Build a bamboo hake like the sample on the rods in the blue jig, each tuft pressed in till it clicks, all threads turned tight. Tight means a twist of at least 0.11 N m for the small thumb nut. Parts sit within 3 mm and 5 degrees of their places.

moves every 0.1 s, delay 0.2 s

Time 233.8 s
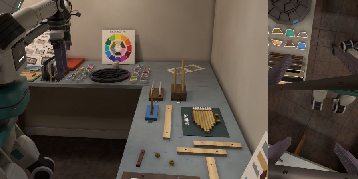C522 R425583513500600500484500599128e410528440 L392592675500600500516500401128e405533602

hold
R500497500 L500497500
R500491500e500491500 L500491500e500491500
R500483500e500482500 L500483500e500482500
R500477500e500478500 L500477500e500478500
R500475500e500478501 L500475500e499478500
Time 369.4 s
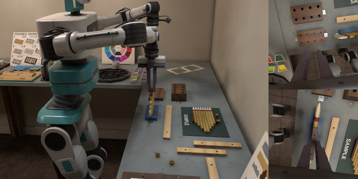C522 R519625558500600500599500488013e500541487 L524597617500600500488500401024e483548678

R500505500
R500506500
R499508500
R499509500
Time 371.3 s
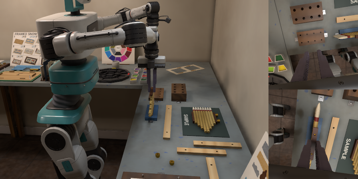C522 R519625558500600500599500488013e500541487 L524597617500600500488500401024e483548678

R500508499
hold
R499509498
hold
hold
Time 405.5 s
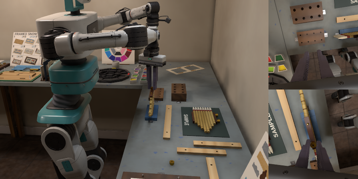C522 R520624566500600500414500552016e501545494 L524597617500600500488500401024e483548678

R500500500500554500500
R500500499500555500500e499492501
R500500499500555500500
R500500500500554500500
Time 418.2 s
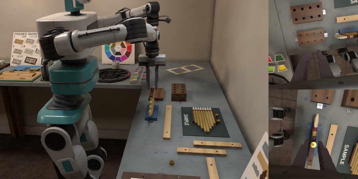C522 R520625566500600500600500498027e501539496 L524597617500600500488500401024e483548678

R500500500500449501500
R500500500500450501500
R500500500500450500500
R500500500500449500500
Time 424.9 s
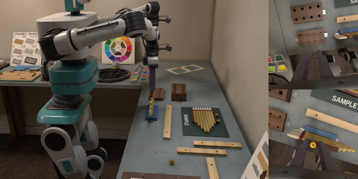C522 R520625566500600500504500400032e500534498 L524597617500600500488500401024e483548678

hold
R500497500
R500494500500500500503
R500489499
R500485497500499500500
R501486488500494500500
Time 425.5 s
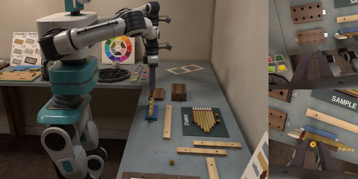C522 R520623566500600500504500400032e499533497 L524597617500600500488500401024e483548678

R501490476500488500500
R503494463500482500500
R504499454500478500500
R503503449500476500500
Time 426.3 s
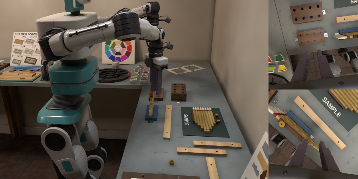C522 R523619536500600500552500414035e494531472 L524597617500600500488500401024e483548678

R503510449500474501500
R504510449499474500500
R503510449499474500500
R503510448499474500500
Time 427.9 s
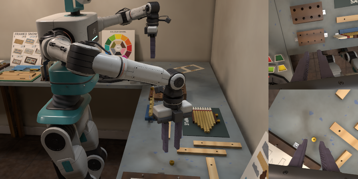C522 R531641455500600500593500537035e465547432 L524597617500600500488500401024e483548678

hold
hold
R500499500
hold
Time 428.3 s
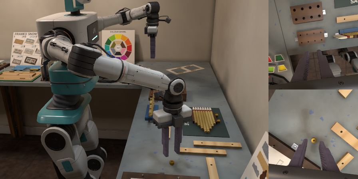C522 R531644455500600500592500538035e465549432 L524597617500600500488500401024e483548678

hold
R501506500
R501514500
R501521500
R501524499
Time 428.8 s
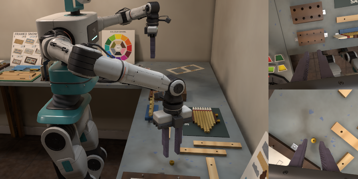C522 R532646455500600500593500538035e466549432 L524597617500600500488500401024e483548678

R501519499
R501511500
hold
R500501500
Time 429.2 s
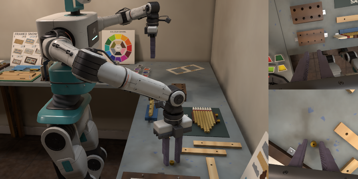C522 R532655454500600500593500538035e468553434 L524597617500600500488500401024e483548678

hold
hold
R500500500500500500465
hold
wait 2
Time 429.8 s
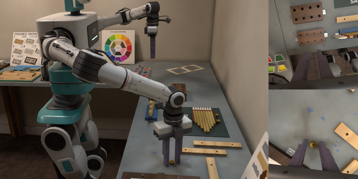C522 R532655455500600500593500538033e468554434 L524597617500600500488500401024e483548678

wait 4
R500497500
R500493500
R500487501
R499483504500498500500
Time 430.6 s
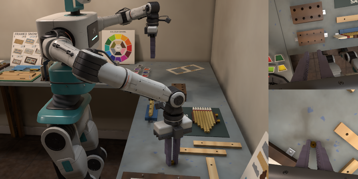C522 R532655455500600500592500538017e468553434 L524597617500600500488500401024e483548678

R498480514500491501500
R497480526500484501500
R497480539500477500500e507488505
R495480547500472500500
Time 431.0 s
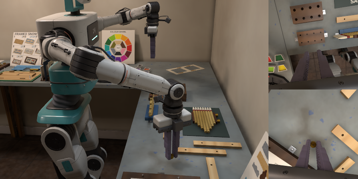C522 R532648457500600500590500544017e467551433 L524597617500600500488500401024e483548678

R494480551500470501500
R494480551500470501500
R495480551501470500500
R495480551501470500500e519490517
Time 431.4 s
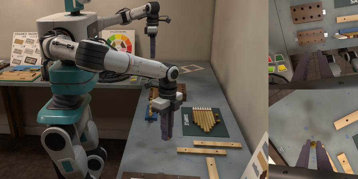C522 R529639477500600499565500576017e471546436 L524597617500600500488500401024e483548678

R494480551500470501500e521486521
R494480552500470501500
R495480552501470500500
R495480551501470500500
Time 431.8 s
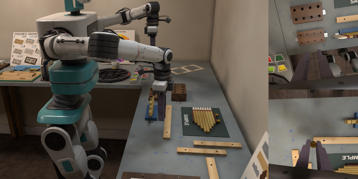C522 R526630500500600500524500597017e480541444 L524597617500600500488500401024e483548678

R494480551500470500500
R495480551500470500500
R495480551501470500500e518490535
R495481550501470500500e516490537
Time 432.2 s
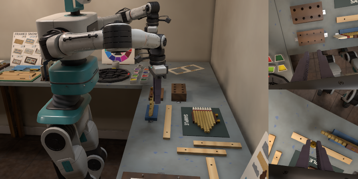C522 R522621522500600499477501597017e489537457 L524597617500600500488500401024e483548678

R495484545500473500500
R496489538500478500500
R497495525501486500500
R499500512501493500500
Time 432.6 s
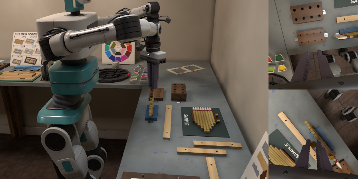C522 R519613544500600499437501578017e496533474 L524597617500600500488500401024e483548678

R500501504501497500500
hold
hold
hold
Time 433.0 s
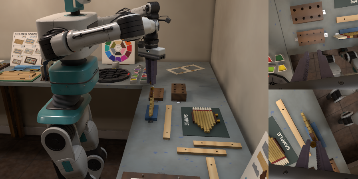C522 R518611551500600500426500567017e498534480 L524597617500600500488500401024e483548678

hold
hold
R501500499
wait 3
R500504500
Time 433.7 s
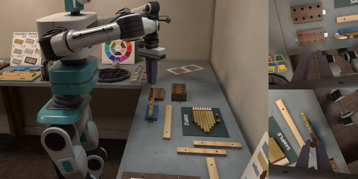C522 R519611551500600500426500568017e497534479 L524597617500600500488500401024e483548678

R500509500
R499515500
R499519500
R500517500
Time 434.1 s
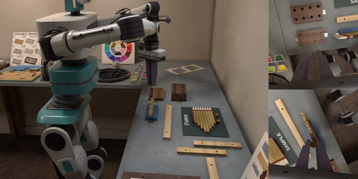C522 R519614551500600500426500568017e498535480 L524597617500600500488500401024e483548678

R500512501
R500507500
R500503500
R500501500
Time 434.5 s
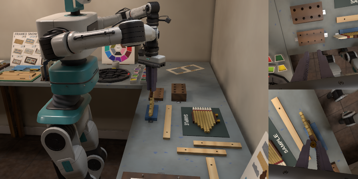C522 R518621551500600500426500568017e499539480 L524597617500600500488500401024e483548678

hold
R500500500499500500500
hold
hold
R500501499501500500500
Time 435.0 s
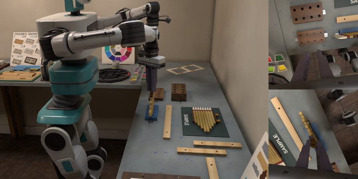C522 R518621551500600500426500568017e499539480 L524597617500600500488500401024e483548678

R501502499
R501503500
R500504500
hold
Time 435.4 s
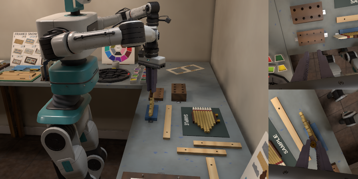C522 R518622551500600500426500568017e499539480 L524597617500600500488500401024e483548678

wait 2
R500501500
R500499500
R500498500
R500496500
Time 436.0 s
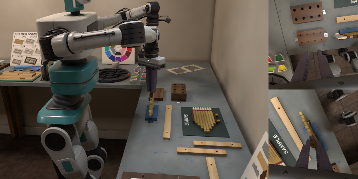C522 R519622551500600500426500568017e499539480 L524597617500600500488500401024e483548678

hold
hold
hold
R500501501
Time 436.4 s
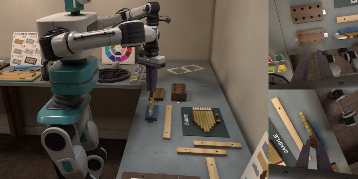C522 R519621551500600500426500568017e499539480 L524597617500600500488500401024e483548678

hold
R500502501
R500503500
R500504500
R500503500
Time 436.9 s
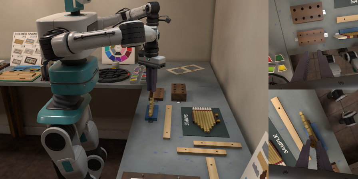C522 R518621551500600500426500568017e499539480 L524597617500600500488500401024e483548678

R500502500
hold
hold
hold
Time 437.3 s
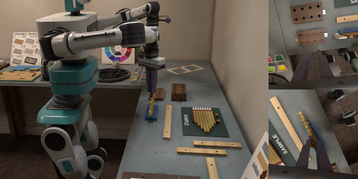C522 R518623551500600500426500568017e499540480 L524597617500600500488500401024e483548678

R500502500500502500500
R500505500500506500500
R500504500500524500500e500496502
R500501500500543500500
